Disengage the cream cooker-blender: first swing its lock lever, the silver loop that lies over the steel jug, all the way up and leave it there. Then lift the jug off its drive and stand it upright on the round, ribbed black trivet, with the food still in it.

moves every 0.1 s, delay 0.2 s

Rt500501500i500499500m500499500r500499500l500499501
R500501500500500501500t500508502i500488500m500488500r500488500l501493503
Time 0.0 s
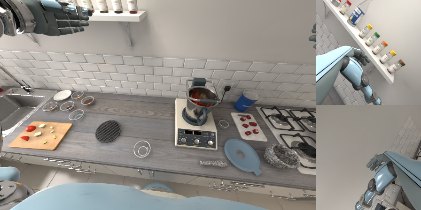C548 R598515327439508579579513560108t516523626i525655627m507655627r489656622l472656603e621527201 L442514360584515552554487417108t516477626i525345627m507345627r489344622l472344603e387562276

R499502500500499503500t500510502l500491503
R499504501500498507500t500511500i500488500m500488500r500488500l500490501e502510501
R499506502500497511500t500511500i500488500m500488500r500488500l500489500e502513504
R498508503500496514500t500511499i500488500m500488500r500488500l500489500e502514503
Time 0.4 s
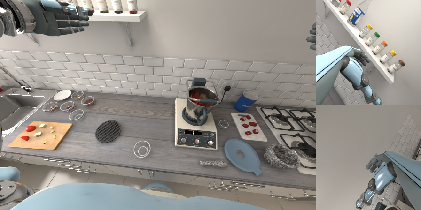C548 R598516327437504578577517561094t516532628i525643627m506643627r489644622l473646607e622529201 L442514360584514552554487417108t516477626i525345627m507345627r489344622l472344603e387562276

R497509503500495516500t500507500i500488500m500488500r500488500l500489500e501511500
R496509503500495518500i500488500m500488500r500488500l500489499
R496510502500495518500t500504499i500488500m500488500r500488500l500489499
R496509502500496518500t500509500i500495500m500495500r500495500l500496500
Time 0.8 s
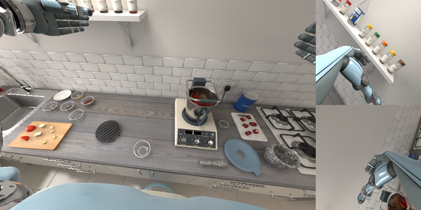C548 R596519328433488573566535566070t516542628i525628627m506628627r489629622l473631607e622534202 L442513360584515552554487417108t516477626i525345627m507345627r489344622l472344603e387562276

R496509502500496518500t500512500i500496500m500495500r500496500l500496500
R495509502500496518500t500511500i500498500l500497500
R495509502500496518500t500503500i500499500m500499500
R495509502500496518500t500504500i500495500m500497500
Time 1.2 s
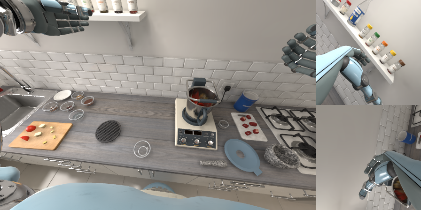C548 R594522329434469569549551570051t516553628i525620627m506620627r489621622l473624606e622537201 L442513360584515552554487417108t516477626i525345627m507345627r489344622l472344603e387562276

R495509502500496518500t500505500i500499500m500499500e500502500
R494508502499496518500t500505500
R494509502499496518500t500502500i500499500
R494509502499497518500t500501500i500501500m500501500
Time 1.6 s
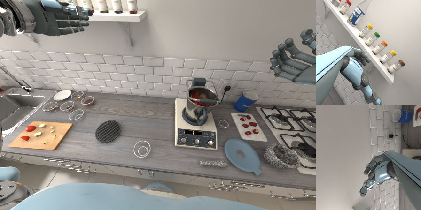C548 R592525330441451565529562573045t516557628i525618627m506618627r489621622l473623606e622539201 L442514360584515552554487417108t516477626i525345627m507345627r489344622l472344603e387562276

R494509502498497518500
R496506501499497513500
hold
hold
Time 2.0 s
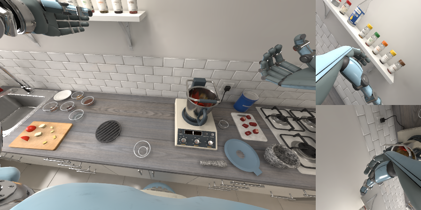C548 R591528331452439563508568573045t516558628i525619627m506619627r489621622l473623606e622542202 L442514360584515552554487417108t516477626i525345627m507345627r489344622l472344603e387562276

hold
R499500500499500501500
R496499500500499505500
R492496499501497512500
R489493499502495520500
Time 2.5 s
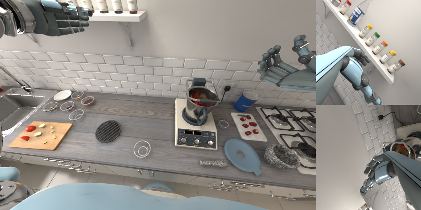C548 R590528331454438563507569572045t516558628i525619627m506619627r489621622l473623606e622542202 L442514360584514552554487417108t516477626i525345627m507345627r489344622l472344603e387562276

R487489499503493529500
R487486499503492537500
R489484500503491544500
R492482500503490550500
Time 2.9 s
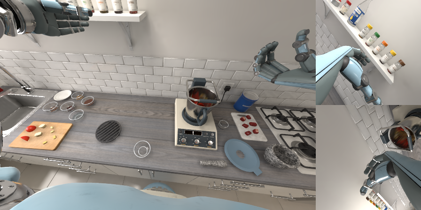C548 R586524330474422557476563574045t516558628i525619627m506619627r489621622l473623606e623546204 L442514360584515552554487417108t516477626i525345627m507345627r489344622l472344603e387562276

R497483502502489556500
R504488505500488560500
R510497510498488563500e499527521
R513508515496488565500e499523524
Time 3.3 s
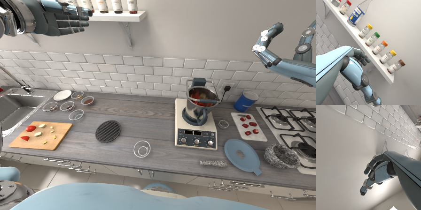C548 R587516331532423555429519568045t516558628i525619627m506619627r489621622l473623606e623556211 L442514360584515552554487417108t516477626i525345627m507345627r489344622l472344603e387562276

R512521519493490566500e497523528
R506535522489491564500e496521529
R497548524486492561500e496518530
R487556523483494557500e496515531
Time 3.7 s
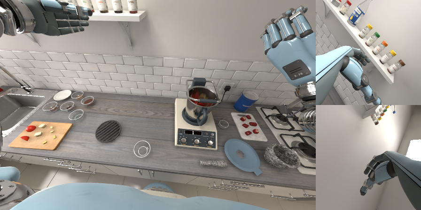C548 R594525339572486568436449558045t516558628i525619627m506619627r489620622l473623606e622566222 L442513360584515552554487417108t516477626i525345627m507345627r489344622l472344603e387562276

R477561519480495551500e495511531
R468562512477496544500e495508529
R463559504477497537500e494506528
R462552498477498530500e495504526
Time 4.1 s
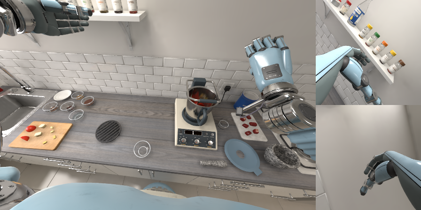C548 R586554348547559566484432571045t516558628i525619627m506619627r489620622l473623606e619572236 L442514360584515552554487417108t516477626i525345627m507345627r489344622l472344603e387562276

R465545494479499524500e495501523
R469536491482499517500e496500519
R476527490485499512500e497499515
R484517492490499508500e498499510
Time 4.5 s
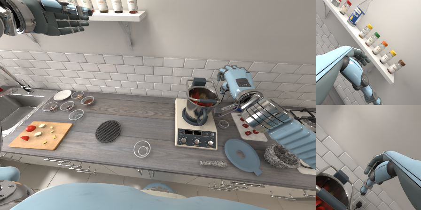C548 R568578346513590542508457590045t516558628i525619627m506619627r489620622l473623606e616574246 L442514360584515552554487417108t516477626i525345627m507345627r489344622l472344603e387562276

R492508495495500504500e499499505
R498503498498500501500
hold
hold
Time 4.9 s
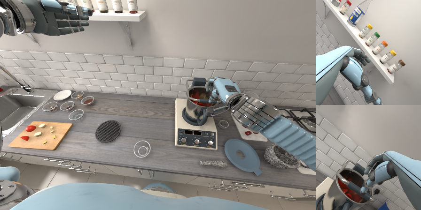C548 R562585342503595530511470595045t516558628i525619627m506619627r489620622l473623606e616574249 L442514360584514552554487417108t516477626i525345627m507345627r489344622l472344603e387562276

hold
hold
R501506503
R503513506
R504520509
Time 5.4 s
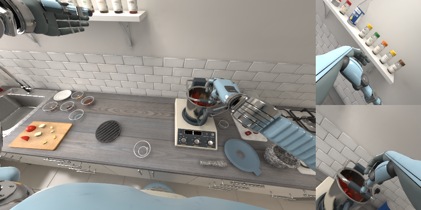C548 R562585343503595530511470595045t516558628i525619627m506619627r489620622l473623606e616574249 L442514360584514552554487417108t516477626i525345627m507345627r489344622l472344603e387562276

R503523510t500503499i500495500m500495500r500495500l500495500
R502522508
R501518506t500504499i500495500m500495500r500495500l500495500
R500513504t500505499i500495500m500495500r500495500l500495500
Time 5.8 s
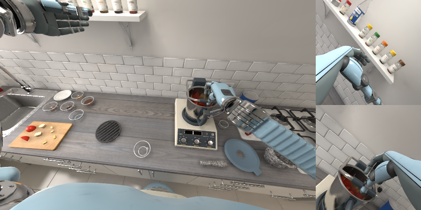C548 R563594347503595530511470595041t516559627i525617627m506617627r489618622l473620606e613579247 L442514360584515552554487417108t516477626i525345627m507345627r489344622l472344603e387562276

R501510502t500505499i500495500m500495500r500495500l500495500
R501506501t500505499i500495500m500495500r500495500l500495500
R501503501t500499500i500495500m500495500r500495500l500495500
Ri500495500m500495500r500495500l500495500
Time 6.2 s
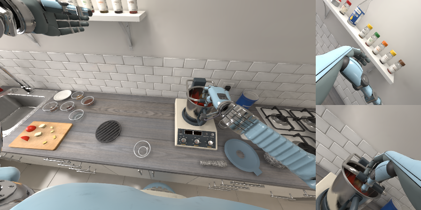C548 R563599348503595530510470595028t517566626i525611627m506611627r489612622l473614606e612581246 L442514360584514552554487417108t516477626i525345627m507345627r489344622l472344603e387562276

Ri500495500m500495500r500495500l500495500
Ri500495500m500495500r500495500l500495500
Ri500495500m500495500r500495500l500495500
Ri500495500m500495500r500495500l500495500
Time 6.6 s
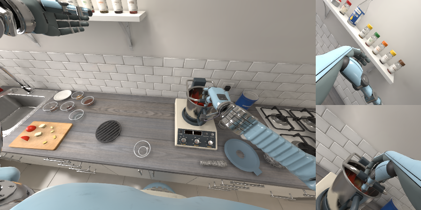C548 R563600348503595530511470595024t516564627i525605627m506605627r489606623l473608606e612581246 L442514360584514552554487417108t516477626i525345627m507345627r489344622l472344603e387562276

Ri500495500m500495500r500495500l500495500
Ri500495500m500495500r500495500l500495500
Ri500495500m500495500r500495500l500495500
Rt500501502i500499500m501500500r500495500l500496500
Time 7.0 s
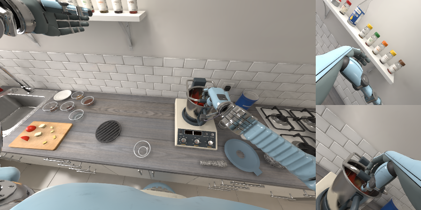C548 R563600348503595530511470595017t517565627i525598627m506599627r489600623l472601606e612581246 L442514360584515552554487417108t516477626i525345627m507345627r489344622l472344603e387562276

R500500500t500512499i499498499m500499499r500499500
Rt501520495i499494498m500497499r500498499
Rt502526490i498488496m499493498r500497499
R500496500t502522490i498489496m499493498l500499500
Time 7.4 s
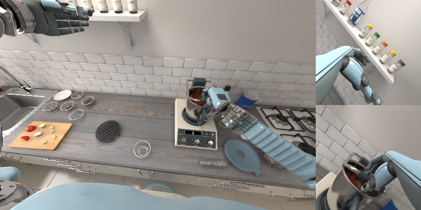C548 R563600349503595530511470595010t516569627i524595627m507596627r489597623l472597606e612581246 L442514360584515552554487417108t516477626i525345627m507345627r489344622l472344603e387562276

R500492501501500500500t502520492i498491497
R500487503503500500500m500496499l500498500
R501483504504501501500
R501476507505501501500r500496499
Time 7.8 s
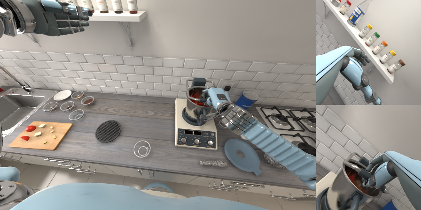C548 R563599348504595530509469595000t516578625i524589626m506590626r489596623l472600606e612581246 L442514360584514552554487417108t516477626i525345627m507345627r489344622l472344603e387562276

R502470512506501500500i499492497e502492511
R502464517508501500500l500497500e502490515
R503460521509501500500r500497499
R504459526509501500500t502515493i498494497r500497499
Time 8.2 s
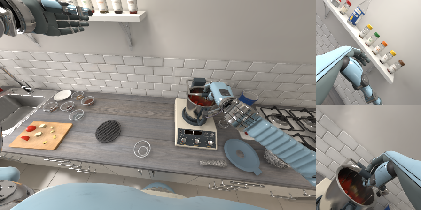C548 R564589352505592538509462592000t516579625i524588626m506589626r489594623l472601606e613578250 L442514360584514552554487417108t516477626i525345627m507345627r489344622l472344603e387562277

R504459531510501500500r500497499l500497500
R504462534510501500500
R504466536510501500500r500498500
R505470538510501500500e490497525
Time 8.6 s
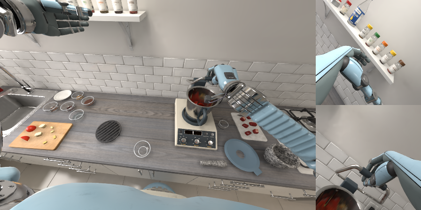C548 R565571363506586550508449586000t516581624i524589626m506589626r489591622l472602606e612574259 L442514360584514552554487417108t516477626i525345627m507345627r489344622l472344603e387562276

R505473540511501500500e488498525
R505477542511501500500r500498500e484501525
R505480543511501499500e480503526
R505485545511501499500e477505526
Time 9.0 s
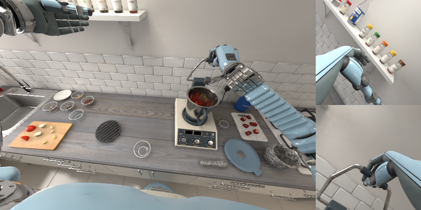C548 R567558381506578562508438578000t516582624i524589626m506590626r489589622l472602607e607573270 L442513360584515552554487417108t516477626i525345627m507345627r489344622l472344603e387561276

R505488545511501499500r500499500e474506526
R505492543510501499500e472507525
R505496539510501499500e470508523
R504499533509502499500l501497499e470508520
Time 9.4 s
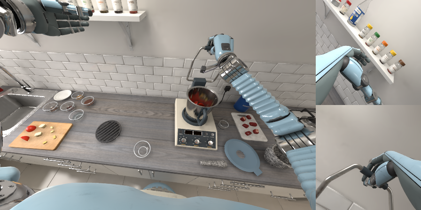C548 R569553402507569572507427568000t516582624i524589626m506590626r489588621l472601607e597575281 L442514360584515552554486417108t516477626i525345627m507345627r489344622l472344603e387562276

R504500527507502499500
R503500521506501500500
R502500516504501500500l500498499
R502498510503501500500 L500499498
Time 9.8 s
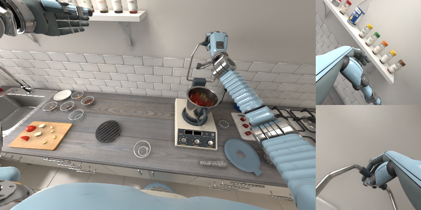C548 R571554417508560579505420560000t516581624i524589626m506590626r489587622l472602607e585577288 L442514360584515552554486417108t516477626i525345627m507345627r489344622l472344603e387562276

R501497505
R501498505l500498500
hold
hold
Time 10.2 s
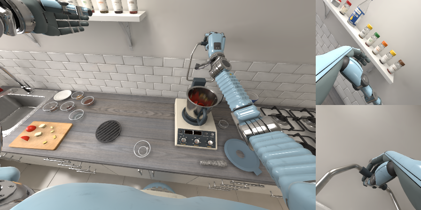C548 R571555421508557581505418557000t516581624i524589626m506589626r489587622l472601606e580579291 L442513360584514552554487417108t516477626i525345627m507345627r489344622l472344603e387562277

R501497503
R501498504t502513494i498494498m500499499
Rt501506499i500503500m500507501r500509501l499504501
Rt501494503i502515502m500520502r500520502l500514501
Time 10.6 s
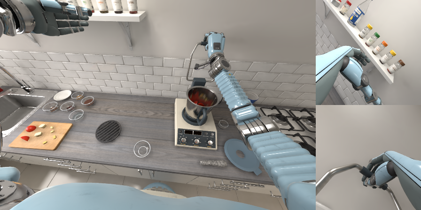C548 R571555421509557582505418557000t516581624i524589626m506589626r489587622l472601606e580579291 L442513360584514552554487417108t516477626i525345627m507345627r489344622l472344603e387562277

Rt500481503i503526502m501526502r500525501l500516501
Rt501485502i501525501m500520501l501514499
Rt501487500i499515500m500511500r500512499l500509499
Rt500494500r500508499
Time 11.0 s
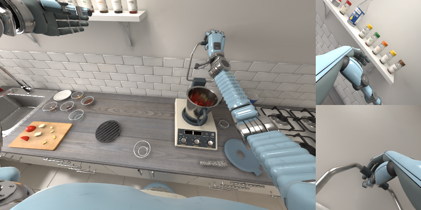C548 R571554422508557582506418557023t516570627i526608628m507611628r489609623l472615608e579578291 L442514360584515552554487417108t516477626i525345627m507345627r489344622l472344603e387562276

R501501499t499492501 L501500500
Rt499498499
Rt500501498
R500500499
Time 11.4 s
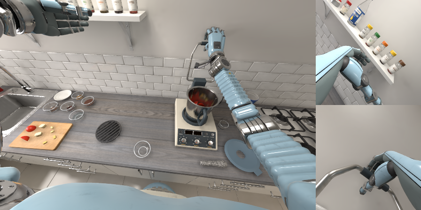C548 R571555422509558581506418557043t516558629i525618628m506618628r489619622l472621607e580578291 L442514360584515552554487417108t516477626i525345627m507345627r489344622l472344603e387562276

hold
Rt500501499
R500499499t500501499 L500499499
hold
R500498499
R500498498t500501500
R500497498
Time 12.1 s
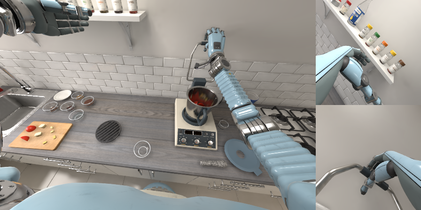C548 R571555421509558581506418557041t516560627i525618628m506618628r489619622l472621607e580578291 L442514360584514552554487417108t516477626i525345627m507345627r489344622l472344603e387562276

hold
R500498498
R500497498
R500496496
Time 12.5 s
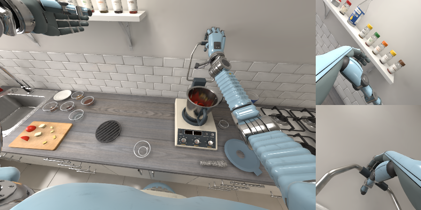C548 R571555421509557581506418557041t516560627i525618628m506618628r489619622l472621607e580578291 L442514360584514552554487417108t516477626i525345627m507345627r489344622l472344603e387562276

R499494492
R498491488
R499490485499500500500
R499495484496498501500
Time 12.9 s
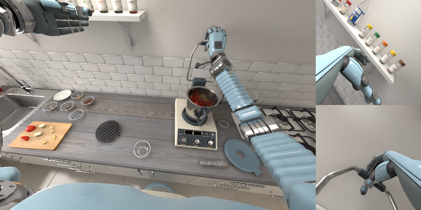C548 R571552418509557582506418557042t516560627i525618628m506618628r489619622l472621607e583578289 L442514360584515552554487417108t516477626i525345627m507345627r489344622l472344603e387562276

R499502485493496502500t499500500
R500508487490495502500t500499500 L501500500
R501513487488493503500
R500515486487492504500
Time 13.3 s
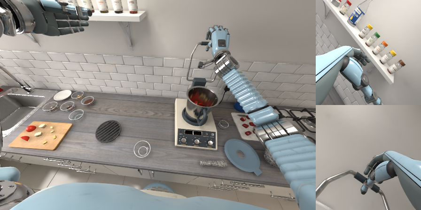C548 R570553411504565576505424565041t516561627i525618628m506618628r489619622l472621607e594573285 L442514360584514552554487417108t516477626i525345627m507345627r489344622l472344603e387562276

R500520483485491504500
R500525480483490505500i500494500m500493499
R500531477482490506500i500490500m500488499r500494501
R500536473481491508500i500486500m500484499r500491501e526468477
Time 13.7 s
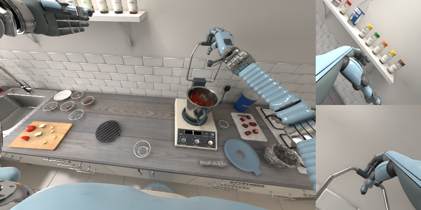C548 R570553404491576565499435576053t516560627i525628627m506630627r489626621l472621607e607560280 L442514360584514552554487417108t516477626i525345627m507345627r489344622l472344603e387562277

R500540471480491511500i499482500m500482500 L501501504
R501503506500500500500t500494500i499486500m500484500r500492502l500506500 L501502505
R501504516502503496500i499487501m500484501
R497493510500500500500i500501500m500501500r500502501
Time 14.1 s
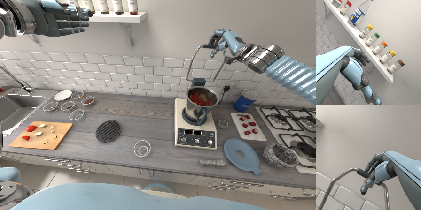C547 R570554395481580557496441581042t516559627i525618627m506618627r489620622l472622607e614553274 L442513360584514552554487417108t516477626i525345627m507345627r489344622l472344603e387562278

R500498497i500507500m500507500r500504500 L499498499
Ri500508500m500508500r500504499
R502498498r500503499 L502499497
Rt500505499i500500501m500495500r500495500l500496500
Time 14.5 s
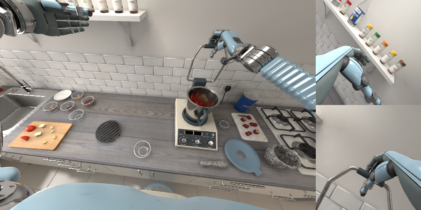C548 R570552396481579558497441580049t516556628i525622627m506621627r489623623l472627607e614552273 L442513360584514552553487416108t516477626i525345627m507345627r489344622l472344603e387562277

Ri500499500m500495500r500495500
R498500501500502499500t500505499i500499500m500495500r500495500l500496500
R498499501500503498500t500505500m500501501r500495500l500496500
R499499502501504497500t500505499i500501500m500501500r500495500l500496500
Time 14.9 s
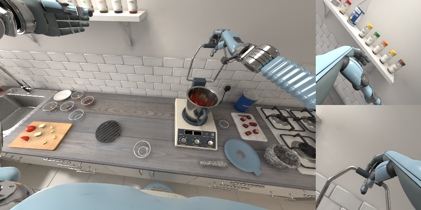C548 R570552396482580558497441581042t517562627i525622627m506618627r489619622l472623607e613552273 L442514360584515552554487417108t516477626i525345627m507345627r489344622l472344603e387562276

R499499503501506497500t500505499r500495500l500496500 L500500500
R499499504500507497500t500504499r500499500l500496500
R498498504501507496500t499504501r500501500l500496500
R498498504501507496500t499504500l500496500
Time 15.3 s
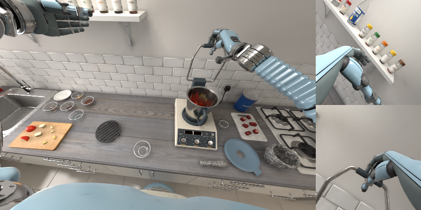C548 R570552398490580559501441580037t517568626i525623627m506619627r489614623l473619606e611555276 L442514360584515552554487417108t516477626i525345627m507345627r489344622l472344603e387562276

R499499504501507496500t500504500l500495500
R499498505501507496500t500504499l500495500
R499499508502506497500l500495500
R500500510503504498500l500495500
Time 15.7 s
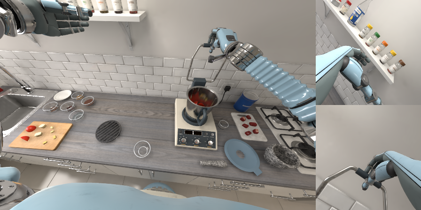C548 R570551400502579561506439579032t516572626i525623627m506619627r489616623l473613606e607558280 L442514360584515552554487417108t516477626i525345627m507345627r489344622l472344603e387562276

R501501512505503498500l500495500
R501502515506502498500l500495500
R502503517507501499500t500499501l500505500
R502502518508500499500t500499500i500497500m500499500l500512500
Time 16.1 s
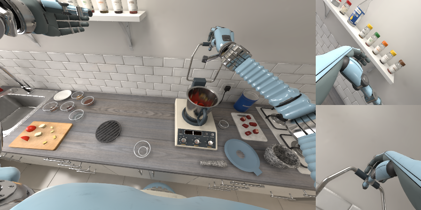C548 R570551406507575566508434575031t516574626i525623627m506619627r489616623l473607606e601562284 L442514360584515552554487417108t516477626i525345627m507345627r489344622l472344603e387562276

R502503518508500499500r500499500
R502504517507500500500t500501500i500497500m500498500
R502504515507500500500t500500501i500495500m500495500r500495500l500496500e484511507
R501504513506500499500t500501500i500495500r500495500l500496500
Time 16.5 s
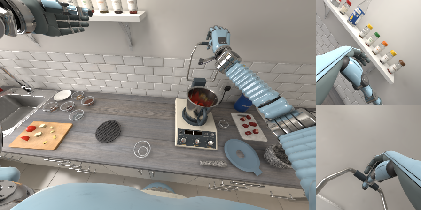C548 R571552414508567574508426567030t516573626i525620627m506618627r489615623l473618606e594568288 L442514360584515552554487417108t516477626i525345627m507345627r489344622l472344603e387562276

R501503509504500499500t500497501i500495500m500495500r500495500l500495500
R501502507503500500500t500498501i500495500m500495500r500495500l500496500
Ri500495500m500495500r500495500l500495500
Ri500495500m500495500r500495500l500495500
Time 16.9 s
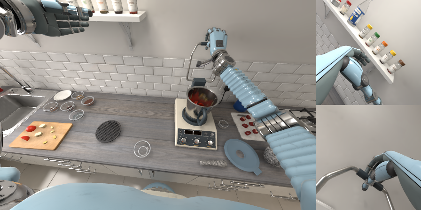C548 R572553419508562578506422562028t516569628i525614627m506612627r489610623l473613606e589571290 L442514360584514552554487417108t516477626i525345627m507345627r489344622l472344603e387562277

Ri500495500m500495500r500495500l500495500
R501499501i500495500m500495500r500495500l500495500
Ri500495500m500495500r500495500l500495500
Rt501494499i500510500m500512500r500513500l500515500
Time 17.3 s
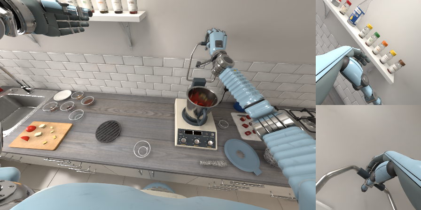C548 R572554419508562578507421561023t515568628i525608627m506606627r489603623l473606606e589572290 L442514360584514552554487417108t516477626i525345627m507345627r489344622l472344603e387562276

Rt501485498i500516500m500517500r500515501l500517500
Rm500517500r500514501l500516499
Rt500491500r500511499l500509499
R501499499t499495501
